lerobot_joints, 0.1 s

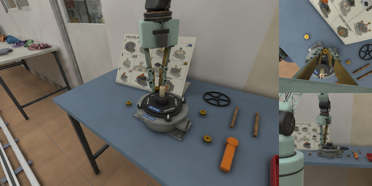R joints 19 38 113 0 29 -66, 699 -227 124, 0 0 -100, 73 -68 0, 22. Torso joints 157. Base. Camera 276 -490 406, 64 55 -54, 62 -78 -6
{"j1.pos": 18.8, "j2.pos": 37.9, "j3.pos": 112.7, "j4.pos": 0.3, "j5.pos": 29.2, "j6.pos": -66.1, "grip.pos": 12, "t1.pos": 156.6, "forward.pos": 0.0, "left.pos": 0.0, "turn_left.pos": 0.0}

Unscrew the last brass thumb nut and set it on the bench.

{"j1.pos": 18.6, "j2.pos": 37.8, "j3.pos": 112.6, "j4.pos": -0.6, "j5.pos": 29.4, "j6.pos": -84.6, "grip.pos": 7, "t1.pos": 156.7, "forward.pos": 0.0, "left.pos": 0.1, "turn_left.pos": 0.0}
